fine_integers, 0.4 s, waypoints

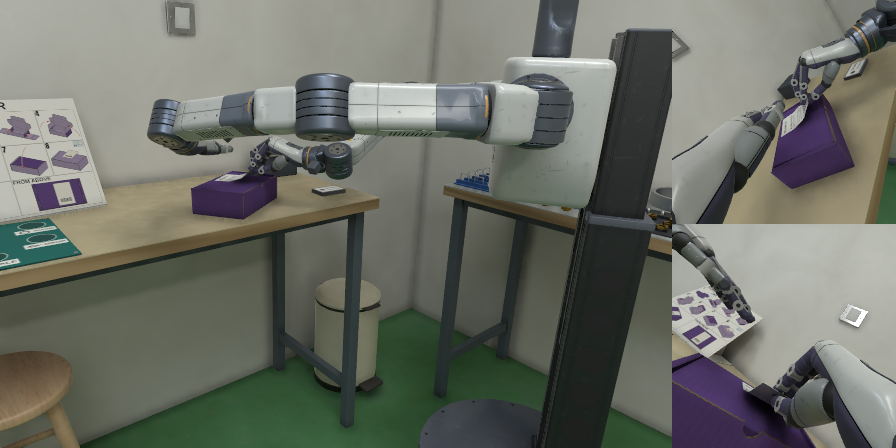R 716 -16 921, 80 7 -59, 59 5 81, 0, tips 15 39 124, 21 50 125, 4 51 125, -12 46 120, -28 49 109. L 734 165 927, 11 -36 -93, -26 89 -38, 28, tips 55 -104 74, 27 -141 100, 4 -153 102, -18 -145 97, -39 -121 88. Camera 99 1114 1186, 31 -90 -31, -94 -34 3
71575,-1639,92115,15959,17411,8800,0,1474,3943,12389,2094,4990,12544,368,5134,12487,-1235,4610,12047,-2789,4872,10915,73421,16499,92715,-4327,29966,-5871,2839,5525,-10366,7441,2666,-14108,10009,383,-15301,10206,-1788,-14476,9710,-3936,-12103,8778

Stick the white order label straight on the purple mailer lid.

71092,-1688,90506,16337,17867,8301,13,1474,4943,12089,1994,4290,12244,402,4790,12320,-1235,4711,12047,-2782,4869,10916,73878,12547,90326,-4988,30225,-4503,2784,5478,-10385,7454,2703,-14342,9692,388,-15305,10200,-1810,-14438,9740,-3967,-12302,8503
